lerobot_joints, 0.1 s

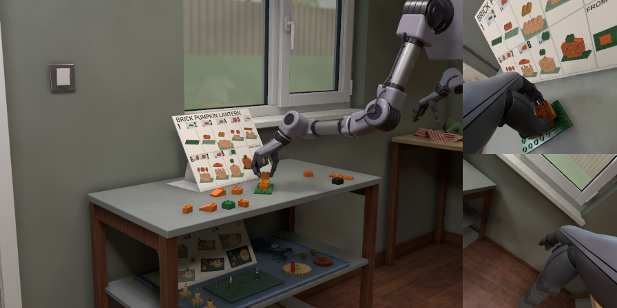R joints -41 68 124 17 -40 54, 364 -428 198, 0 0 -100, 100 0 0, 96, tips 15 -12 123, 26 105 124, 5 106 125, -16 106 122, -40 102 103. L joints 4 19 77 -7 -53 47, 482 477 55, 0 0 -100, -76 -65 0, 26, tips 15 -26 124, 22 -67 125, 5 -67 125, -12 -43 55, -28 -40 51. Torso joints 657. Base. Camera -871 1781 477, 75 -63 -18, -64 -77 0
{"right_j1.pos": -41.1, "right_j2.pos": 67.6, "right_j3.pos": 123.7, "right_j4.pos": 17.5, "right_j5.pos": -39.6, "right_j6.pos": 53.6, "right_grip.pos": 100, "right_thumb_x.pos": 15.0, "right_thumb_y.pos": -12.0, "right_thumb_z.pos": 123.1, "right_index_x.pos": 25.9, "right_index_y.pos": 105.4, "right_index_z.pos": 124.4, "right_middle_x.pos": 5.0, "right_middle_y.pos": 106.3, "right_middle_z.pos": 125.3, "right_ring_x.pos": -16.1, "right_ring_y.pos": 106.2, "right_ring_z.pos": 121.7, "right_little_x.pos": -39.7, "right_little_y.pos": 102.0, "right_little_z.pos": 103.2, "left_j1.pos": 3.9, "left_j2.pos": 18.7, "left_j3.pos": 77.0, "left_j4.pos": -7.4, "left_j5.pos": -53.1, "left_j6.pos": 46.6, "left_grip.pos": 27, "left_thumb_x.pos": 15.2, "left_thumb_y.pos": -26.2, "left_thumb_z.pos": 124.2, "left_index_x.pos": 22.3, "left_index_y.pos": -67.3, "left_index_z.pos": 125.3, "left_middle_x.pos": 5.0, "left_middle_y.pos": -67.0, "left_middle_z.pos": 125.3, "left_ring_x.pos": -11.8, "left_ring_y.pos": -42.7, "left_ring_z.pos": 55.4, "left_little_x.pos": -27.7, "left_little_y.pos": -40.1, "left_little_z.pos": 50.6, "t1.pos": 656.7, "forward.pos": 0.0, "left.pos": 0.0, "turn_left.pos": 0.0}

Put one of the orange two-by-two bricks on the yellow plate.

{"right_j1.pos": -41.1, "right_j2.pos": 67.7, "right_j3.pos": 123.7, "right_j4.pos": 17.4, "right_j5.pos": -39.5, "right_j6.pos": 53.6, "right_grip.pos": 100, "right_thumb_x.pos": 15.0, "right_thumb_y.pos": -12.0, "right_thumb_z.pos": 123.1, "right_index_x.pos": 25.9, "right_index_y.pos": 105.4, "right_index_z.pos": 124.4, "right_middle_x.pos": 5.0, "right_middle_y.pos": 106.3, "right_middle_z.pos": 125.3, "right_ring_x.pos": -16.1, "right_ring_y.pos": 106.2, "right_ring_z.pos": 121.8, "right_little_x.pos": -39.7, "right_little_y.pos": 102.0, "right_little_z.pos": 103.2, "left_j1.pos": 3.9, "left_j2.pos": 18.6, "left_j3.pos": 76.1, "left_j4.pos": -7.7, "left_j5.pos": -52.3, "left_j6.pos": 46.8, "left_grip.pos": 11, "left_thumb_x.pos": 17.1, "left_thumb_y.pos": -48.8, "left_thumb_z.pos": 117.2, "left_index_x.pos": 21.3, "left_index_y.pos": -56.3, "left_index_z.pos": 122.6, "left_middle_x.pos": 5.0, "left_middle_y.pos": -56.1, "left_middle_z.pos": 121.3, "left_ring_x.pos": -11.7, "left_ring_y.pos": -42.7, "left_ring_z.pos": 55.3, "left_little_x.pos": -27.5, "left_little_y.pos": -39.9, "left_little_z.pos": 51.0, "t1.pos": 656.8, "forward.pos": -0.1, "left.pos": 0.3, "turn_left.pos": 0.0}
